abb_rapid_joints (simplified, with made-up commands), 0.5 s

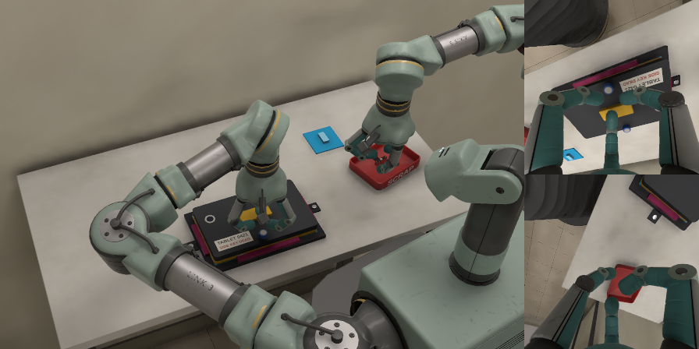R joints 122 38 -102 125 -95 100 -119, 371 -148 120, 0 0 -100, 99 -16 0, 9, tips 0 0 147, 17 9 108, -16 10 108. L joints 90 29 -73 117 -131 133 130, 411 100 68, 0 0 -100, 0 100 0, 25, tips 0 21 133, 18 -10 132, -18 -10 132. Torso joints 246. Base. Camera -311 568 1081, 58 -38 -72, -53 -85 1
T_ROB_R: MoveAbsJ [122.3,38.0,-102.3,124.6,-95.4,99.8,-119.3], v10, fine, tool0;
T_ROB_R: g_MoveTo 9.4;
T_ROB_R: Set_thumb [0.0,-0.2,146.7];
T_ROB_R: Set_index [16.7,9.1,108.1];
T_ROB_R: Set_middle [-16.3,9.6,107.9];
T_ROB_L: MoveAbsJ [90.0,28.8,-73.1,117.5,-131.3,132.7,130.5], v10, fine, tool0;
T_ROB_L: g_MoveTo 25.5;
T_ROB_L: Set_thumb [0.0,20.9,132.8];
T_ROB_L: Set_index [18.0,-10.3,132.2];
T_ROB_L: Set_middle [-18.0,-10.1,132.4];
Set_torso [246.5];
Set_base [0.0,0.0,0.0];

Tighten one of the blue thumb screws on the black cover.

T_ROB_R: g_MoveTo 9.5;
T_ROB_R: Set_thumb [0.0,-0.6,146.9];
T_ROB_R: Set_index [16.0,9.1,108.1];
T_ROB_R: Set_middle [-16.3,9.7,107.8];
T_ROB_L: MoveAbsJ [86.3,29.0,-73.9,120.4,-133.5,131.0,133.4], v80, fine, tool0;
T_ROB_L: g_MoveTo 26.2;
T_ROB_L: Set_thumb [0.0,21.1,132.9];
T_ROB_L: Set_index [18.1,-10.2,132.8];
T_ROB_L: Set_middle [-18.9,-10.3,132.7];
